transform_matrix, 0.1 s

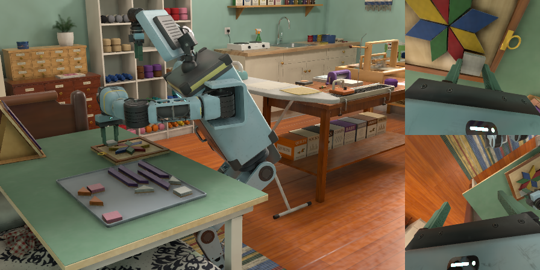R 293 -403 1196, 0 0 -100, 0 100 0, 110. L 492 -65 873, 0 0 -100, 94 34 0, 47. Base. Camera 646 1889 1455, -28 -92 -28, -96 29 -1
right matrix: -1.000 0.000 0.002 0.293 0.000 1.000 0.000 -0.403 -0.002 0.000 -1.000 1.196; gripper: 0.110
left matrix: -0.337 0.941 0.004 0.492 0.942 0.337 0.000 -0.065 -0.001 0.004 -1.000 0.873; gripper: 0.047
base: 0.000 0.000 0.000

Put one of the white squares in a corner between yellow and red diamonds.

left matrix: -0.338 0.941 0.005 0.492 0.941 0.338 0.001 -0.064 -0.001 0.005 -1.000 0.864; gripper: 0.044
